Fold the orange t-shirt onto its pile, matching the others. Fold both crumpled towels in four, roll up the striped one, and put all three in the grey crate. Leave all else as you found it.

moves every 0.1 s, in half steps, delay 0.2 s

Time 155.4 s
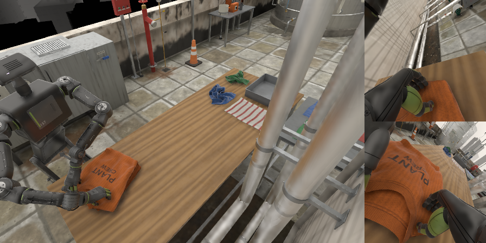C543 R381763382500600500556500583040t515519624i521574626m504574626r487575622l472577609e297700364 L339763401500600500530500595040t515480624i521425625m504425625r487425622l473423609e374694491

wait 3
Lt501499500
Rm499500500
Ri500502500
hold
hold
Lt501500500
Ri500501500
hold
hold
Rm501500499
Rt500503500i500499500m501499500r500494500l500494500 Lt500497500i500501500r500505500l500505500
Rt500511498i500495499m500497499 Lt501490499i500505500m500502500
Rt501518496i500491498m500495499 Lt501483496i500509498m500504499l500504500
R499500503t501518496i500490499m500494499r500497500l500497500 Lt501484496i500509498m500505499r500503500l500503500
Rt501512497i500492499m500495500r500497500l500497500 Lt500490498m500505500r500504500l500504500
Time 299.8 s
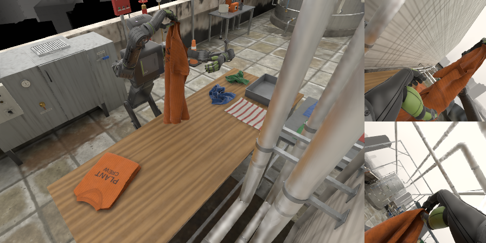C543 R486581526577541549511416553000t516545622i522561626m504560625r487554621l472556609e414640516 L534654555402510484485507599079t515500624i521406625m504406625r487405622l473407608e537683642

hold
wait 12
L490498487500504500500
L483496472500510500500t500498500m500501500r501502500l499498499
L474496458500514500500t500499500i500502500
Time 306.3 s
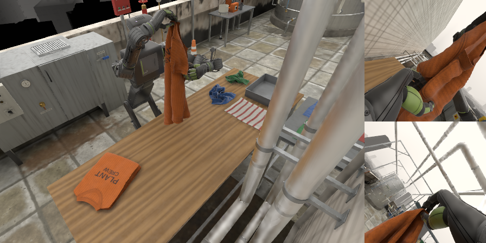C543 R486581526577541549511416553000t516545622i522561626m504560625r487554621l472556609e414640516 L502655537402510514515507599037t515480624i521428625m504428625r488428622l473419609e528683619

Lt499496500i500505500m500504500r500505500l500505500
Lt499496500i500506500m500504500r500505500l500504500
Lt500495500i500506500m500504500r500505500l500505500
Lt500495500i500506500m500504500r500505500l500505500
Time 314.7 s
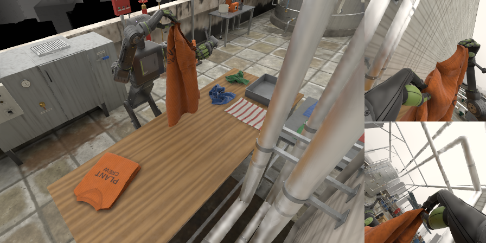C543 R486582524586541530523416549000t516545622i522561626m504560625r487554621l472556609e407645511 L518634553420525445456538581000t514461625i521450626m505450625r488453622l472451609e539680658

R496498496500516500500e474502492 L509474514494476489500e500468537
R496500496500518500500 L509474514496476487500
R494498497500518500500 L507474513494474486500
R496498496500518500500 L506474511493474487500
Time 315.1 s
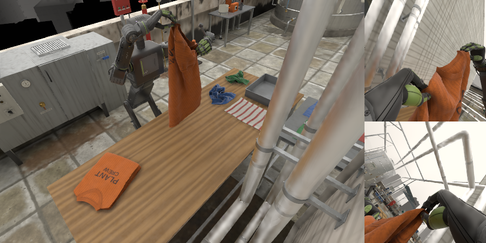C543 R486582522589541520528416546000t516545622i522561626m504560625r487554621l472556609e403646510 L521630555432529433447545572000t514461625i521450626m505450625r488453622l472451609e539675664

R496498496500518500500 L507474513493476487500
R496498496500518500500 L509476511494476489500
R496498496500518500500 L506476508494476489500
R496500496500518500500 L504474510493476487500
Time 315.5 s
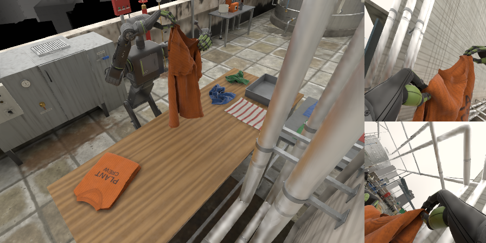C543 R486582521591541506535416541000t515545622i522561626m504560625r487554621l472556609e397646508 L524624557451531419439554558000t514460625i521450626m505450625r488453622l472451609e538667671

R496500496499518499500 L503474508493474487500
R496498496499518499500 L504474507493474487500
R496498496500518500500 L503474506496476487500
R496498496503518500500 L503474506498478484500
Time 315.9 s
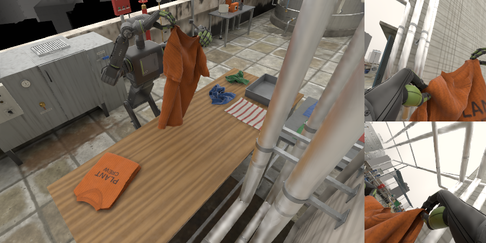C543 R486582519591541493540416537000t515545622i522561625m504560625r487554621l472556609e392645508 L526619558470531410435563543000t514460625i521450626m505450625r488453622l472451609e538665672

R496500496503516500500 L503472506503482480500
R496500496500516500500 L503472506507486479500
R496500496501518501500 L504472504510488479500
R496498496503518500500e482486504 L504474504511488477500
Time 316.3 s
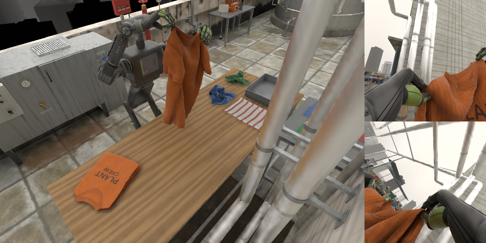C543 R486583517589541482545416530000t515545622i522561625m504560625r487554621l472556609e388643508 L528613559488535407439571535000t514460625i521450626m505450625r488453622l472451609e538661670

R496500496503516500500 L503474506510488476500
R496500496503516500500 L501472504510488476500
R496502496503516500500 L501474501510488476500e494470492
R497500494503518500500 L503474503511488477500
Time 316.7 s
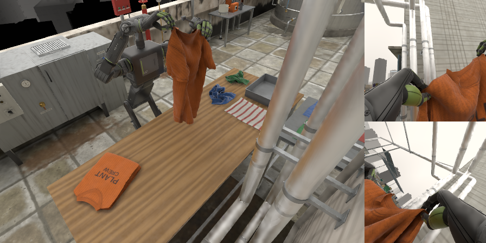C543 R486583515586542472548415522000t515545622i522560625m504560625r487554621l472556609e385640509 L530608560503544410449578536000t514460625i521450626m505450625r488453622l472451609e537655668

R497500494501518501500 L503472503511488477500
R496500496500516500500 L500472503510488476500
R496502496503516500500 L503474503510488476500
R496500496503518500500 L501474501510488476500
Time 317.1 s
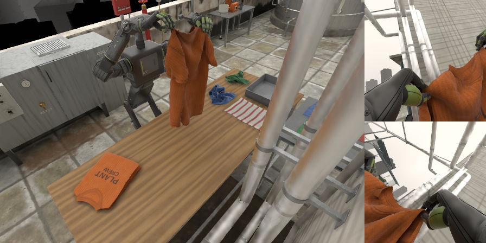C543 R485584513582542461551415514000t515545622i522560625m504560625r487554621l472556609e384638510 L532603560519549415459583539000t514460625i521450626m505450625r488453622l472451609e536648665

R497500494503518500500 L501474501510488476500
R497502494503516500500 L501474501511488477500
R496502496503516500500 L501474501511488477500
R496500496501518501500e501486507 L499474501510488476500
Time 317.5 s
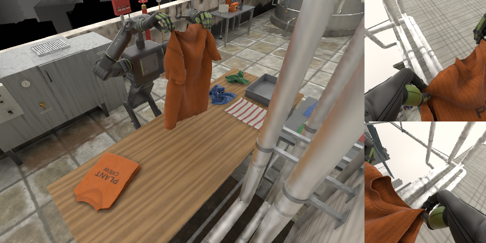C543 R485585511577543453552415507000t515545622i522560625m504560625r487554621l472556609e384637510 L533599560533551421469585542000t514460625i521450626m505450625r488453622l472451609e534644663

R497500494501518501500 L500476500508488477500
R497502494503518500500 L500474500508488477500
R497502494503516500500 L499474499511488477500t505466483
R496502493503516500500 L499476499511488477500
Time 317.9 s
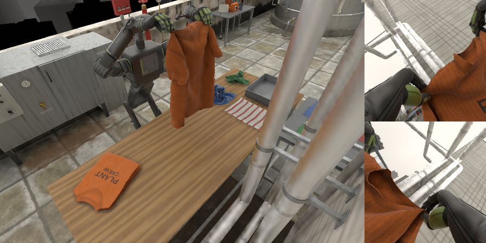C543 R484585509570544444552415498000t515545622i522560625m504560625r487554621l472556609e385634512 L535594560549550428480586546000t514460625i521450626m505450625r488453622l472451609e532639661

R494500494501514499500 L497480497508490480500e489480494
R496500499500510500500 L497486500506494486500
L497490503
R497496503500502500500
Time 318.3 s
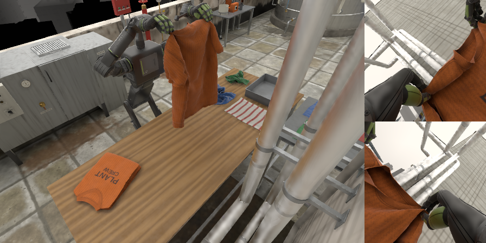C543 R484586507564545437551415491000t515545622i522560625m504560625r487554621l472556609e387633513 L535589560563546437490585552000t514460625i521450626m505450625r488453622l472451609e529633658

hold
R499498501
hold
hold
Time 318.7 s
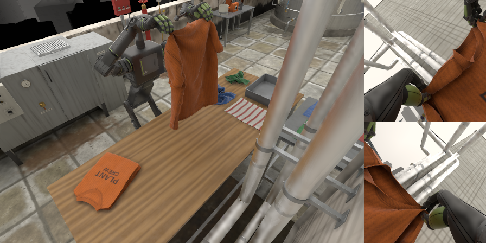C543 R484586507563545437551415490000t515545622i522560625m504560625r487554621l472556609e387632513 L535589560563546437490585552000t514460625i521450626m505450625r488453622l472451609e529633658

hold
hold
hold
B500500495
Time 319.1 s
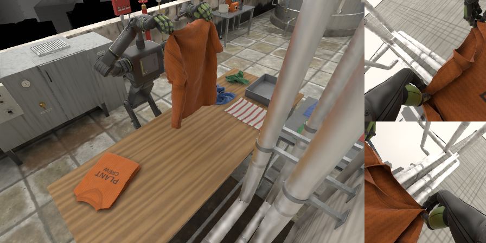C543 R484586507563545437551415490000t515545622i522560625m504560625r487554621l472556609e387632513 L535589560563546437490585552000t514460625i521450626m505450625r488453622l472451609e529633658

B501501486
B501502474
B501502464
L497498500 B502503454
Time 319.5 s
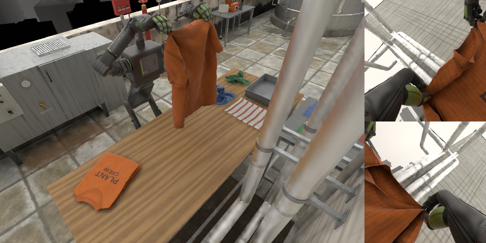C543 R479586505560545434551415488000t515545622i522560625m504560625r487554621l472556609e383632514 L533589555560546434492585552000t514460625i521450626m505450625r488453622l472451609e531633654

B503503446
B503504438
B503504432
B503505427
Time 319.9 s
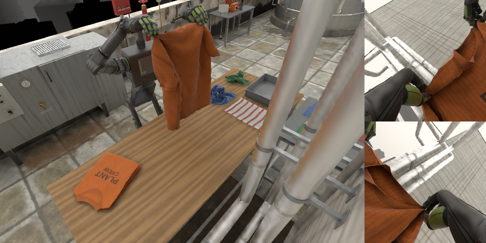C543 R464586497551545427549415482000t515545622i522560625m504560625r487554621l472556609e372632519 L524589540551546427500585553000t514460625i521450626m505450625r488453622l472451609e534633640

B503505424
B503505422
B504505421
B504505423
